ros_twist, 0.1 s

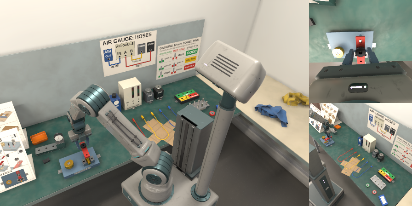R 181 -477 916, 0 0 -100, -99 15 0, 42. Base. Camera 460 385 1908, -53 -56 -63, -74 67 3

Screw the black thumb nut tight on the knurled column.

twist: {linear: {x: 0.000, y: 0.000, z: 0.000}, angular: {x: 0.00, y: 0.00, z: 2.00}}
gripper: {position: 0.042}
cmd_vel: {linear: {x: 0.000, y: 0.000}, angular: {z: 0.00}}
